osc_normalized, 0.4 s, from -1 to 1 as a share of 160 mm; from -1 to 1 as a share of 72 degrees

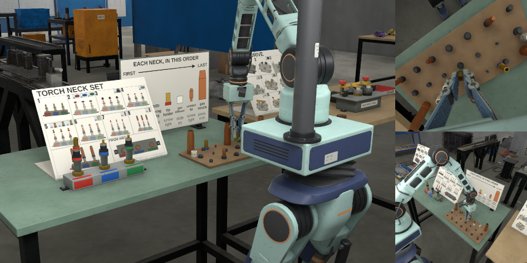R 489 -188 69, 1 0 -100, 31 95 0, 13. Base. Camera -822 1045 586, 75 -60 -28, -62 -78 0

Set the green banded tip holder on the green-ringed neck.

[0.056, 0.633, 0.198, 0.001, 0.002, 0.390, 1.00, 0.000, 0.000, 0.000]
